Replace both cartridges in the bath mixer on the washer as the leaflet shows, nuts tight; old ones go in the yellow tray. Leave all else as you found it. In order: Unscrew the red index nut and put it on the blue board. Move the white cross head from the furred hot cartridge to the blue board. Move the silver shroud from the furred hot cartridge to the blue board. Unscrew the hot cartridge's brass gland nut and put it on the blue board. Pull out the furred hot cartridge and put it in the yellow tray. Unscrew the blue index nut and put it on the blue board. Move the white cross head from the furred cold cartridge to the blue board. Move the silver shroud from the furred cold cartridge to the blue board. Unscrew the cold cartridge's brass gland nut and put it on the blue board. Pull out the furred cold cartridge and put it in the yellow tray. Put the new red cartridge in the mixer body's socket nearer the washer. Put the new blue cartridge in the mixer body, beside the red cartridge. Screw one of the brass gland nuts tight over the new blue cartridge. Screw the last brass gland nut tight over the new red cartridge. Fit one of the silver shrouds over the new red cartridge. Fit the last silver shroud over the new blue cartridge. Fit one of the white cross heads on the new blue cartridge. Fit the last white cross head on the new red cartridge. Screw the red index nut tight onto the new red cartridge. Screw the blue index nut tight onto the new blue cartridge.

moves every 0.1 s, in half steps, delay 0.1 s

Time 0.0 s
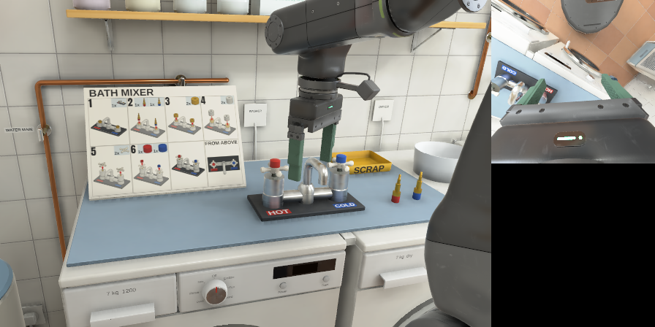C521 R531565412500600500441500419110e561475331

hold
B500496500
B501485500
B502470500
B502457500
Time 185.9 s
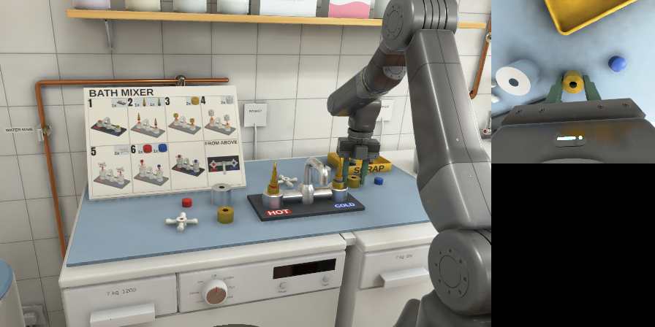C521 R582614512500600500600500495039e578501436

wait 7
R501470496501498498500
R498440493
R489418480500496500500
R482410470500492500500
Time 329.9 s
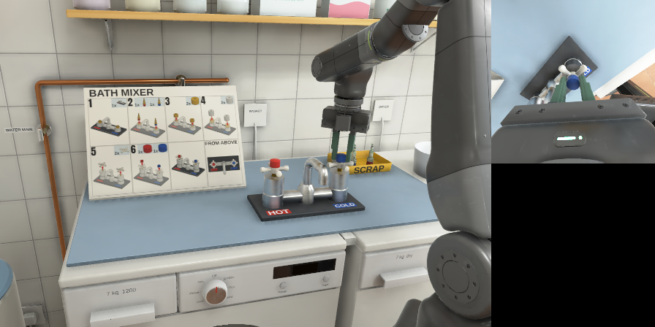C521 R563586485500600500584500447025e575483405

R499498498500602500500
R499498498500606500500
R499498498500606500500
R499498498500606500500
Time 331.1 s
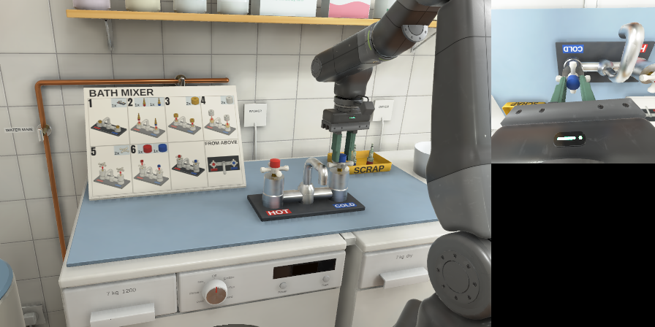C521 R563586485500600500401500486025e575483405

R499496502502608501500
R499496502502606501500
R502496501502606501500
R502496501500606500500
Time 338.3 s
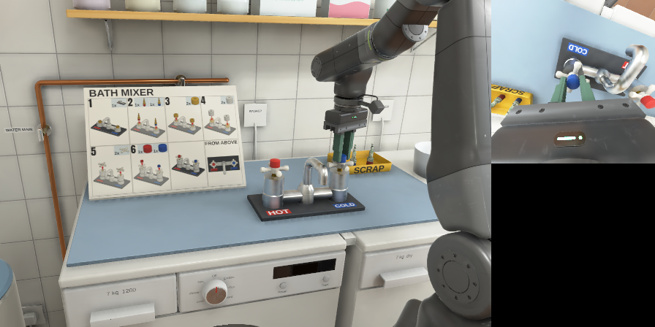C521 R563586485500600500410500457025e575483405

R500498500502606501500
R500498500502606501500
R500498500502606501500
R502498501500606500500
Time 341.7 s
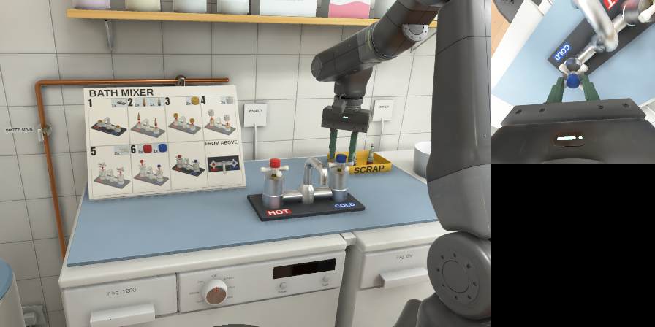C521 R563586485500600500402500520036e575483405

R499500498500394500500
R499498498500394500500
R501498498500394500500
R501498498500394500500
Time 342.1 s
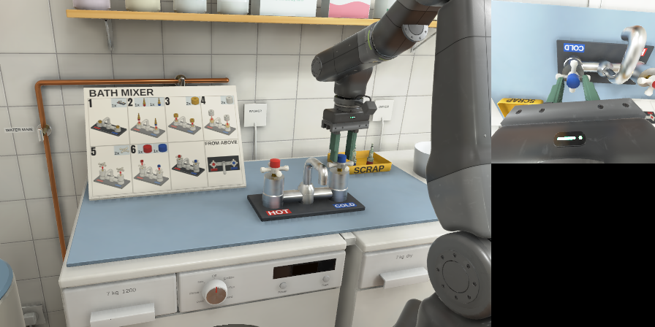C521 R563586485500600500419500442036e575483405

R501498498500394500500
R499498498500394500500
R501500498500394500500
R501500498502394501500
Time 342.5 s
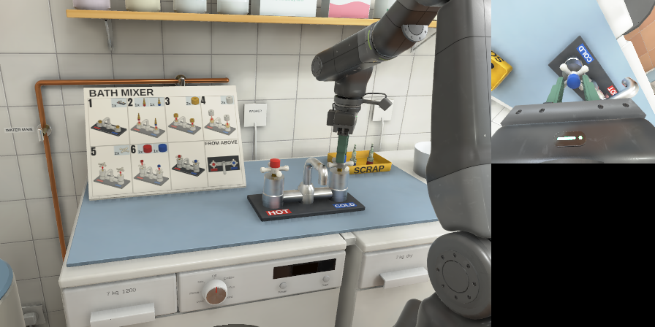C521 R563586485500600499487499401036e575483405

R501498498502394501500
R499498496501394498500
R499498496501394498500
R501498498500394500500
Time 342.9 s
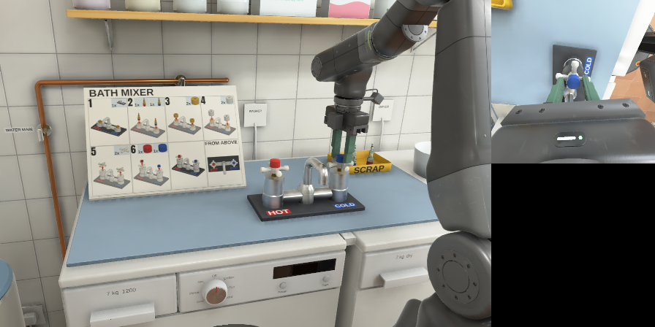C521 R563586485500600500563500422036e575483405

R501498498500402500500
R501500498500440500500
R501498498500480500500
R501498498
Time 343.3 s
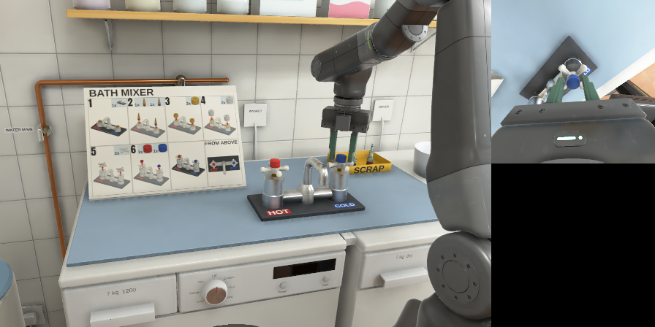C521 R563586485500600500592500460036e575483405

R499498498502500501464
hold
R501498498500500500500
hold
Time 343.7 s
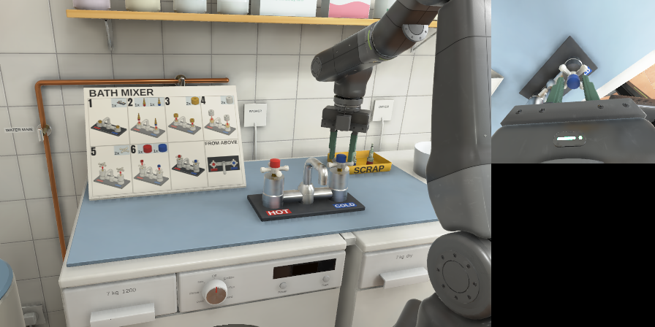C521 R563586485500600500592500460036e575483405

hold
hold
hold
hold
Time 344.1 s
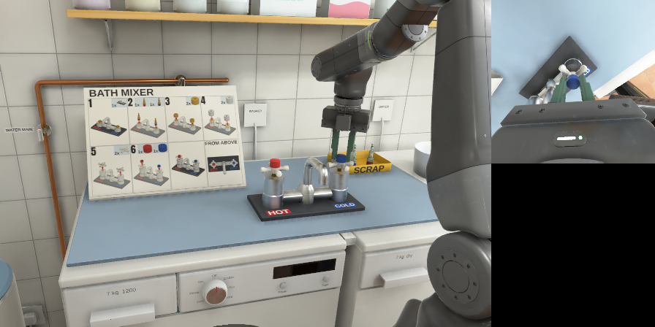C521 R563586485500600500592500460025e575483405

R499500498500508500500
R499500498500546500500
R499500498500586500500
R499500498500602500500
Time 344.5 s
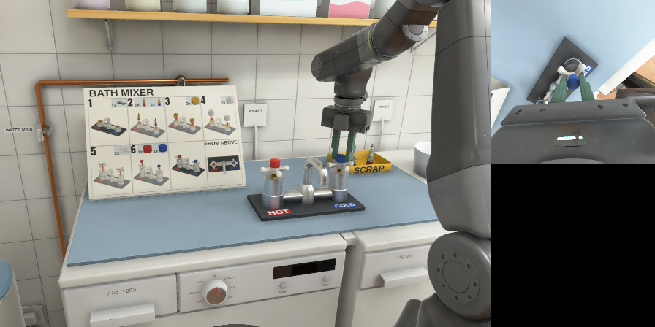C521 R564586485500600500573500431025e575483405

R499498498500606500500
R499498498500606500500
R499498498500606500500
R498498499500606500500
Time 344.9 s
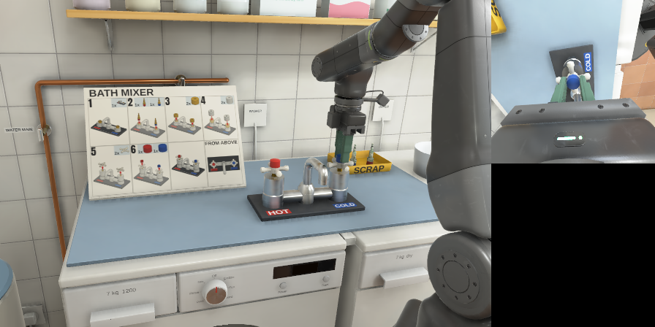C521 R564586485500600500500500400025e575483405

R498498499500608500500
R498498499500608500500
R498498499500606500500
R498498501502606501500
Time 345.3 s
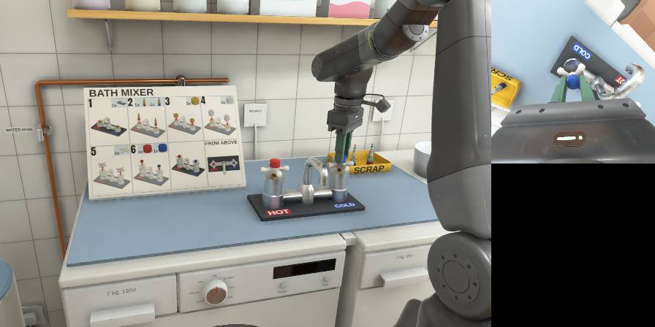C521 R564586485500600500427500432025e575483405

R499498502502606501500
R499498502502606501500
R499498502502608501500
R499498502500608500500
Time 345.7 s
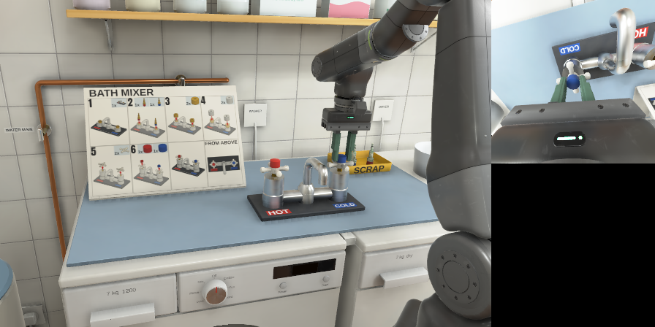C521 R563586485500600500400500507025e575483405

R499498502500606500500
R501498502501606498500
R502498501501606498500
R502498501501606498500
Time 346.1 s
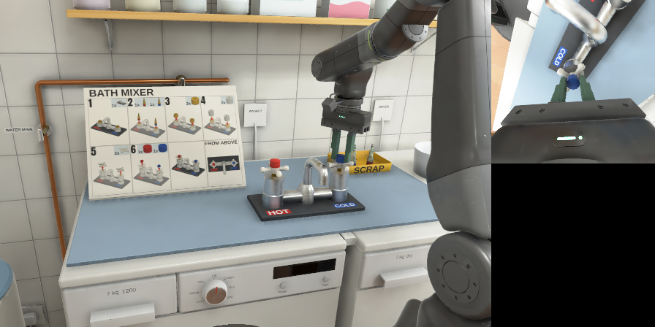C521 R563586485499600500436500577025e575483405

R502498501501608498500
R502498501501608498500
R502498501500608500500
R502498499502610501500
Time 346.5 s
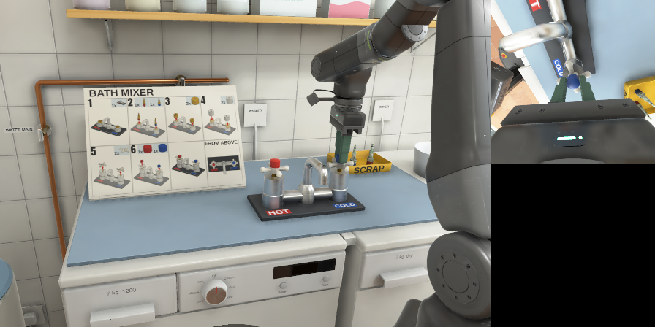C521 R563586485500600500511500599026e575483405

R500498500502610501500
R500498500500610500500
R498498501500602500500
R500498500500564500500
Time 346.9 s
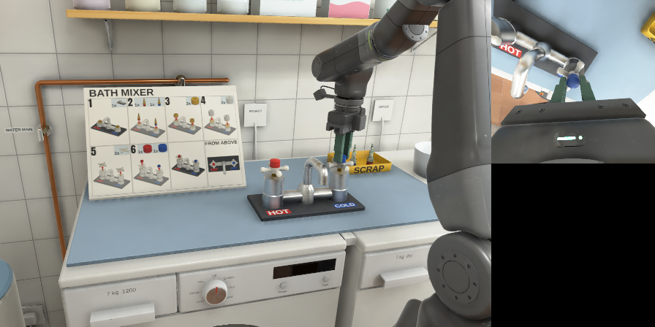C521 R563586485500600500579500561026e575483405

R500498500500524500500
hold
hold
R501498498502502501519
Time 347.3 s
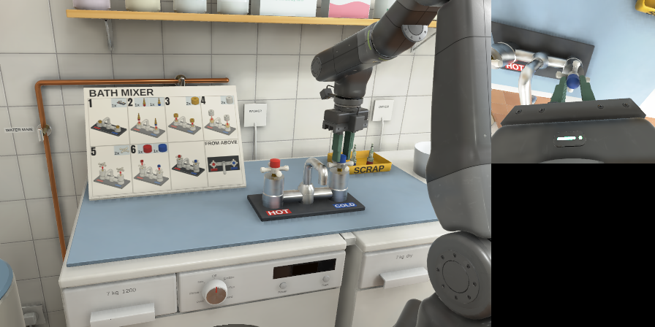C521 R563586485500600499584500553025e575483405

hold
hold
hold
hold
hold
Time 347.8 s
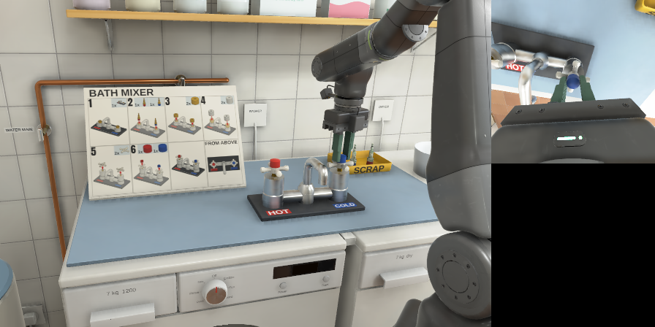C521 R563586485500600500585500553026e575483405

R501498498
hold
R501496498
R501474498
R500448494500494500536
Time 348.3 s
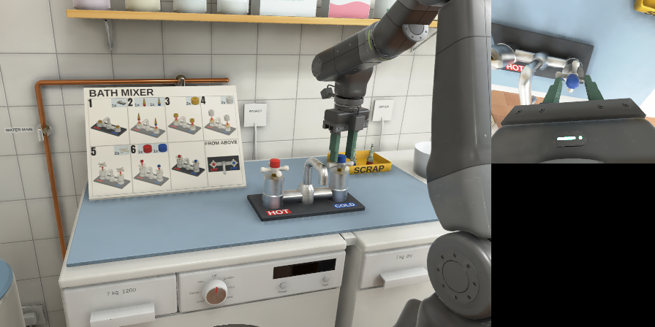C521 R563585485500600500585500553044e576482404

R505432474500470500500
R513428454500446500500
R517428440500432500500
R518434438500426500500
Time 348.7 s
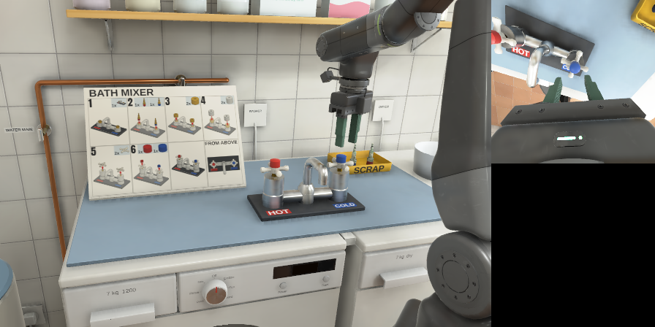C521 R565570479500600500566500575059e580478391

R514450446501428498500
R510468459499440498500
R506484479498466499500
hold
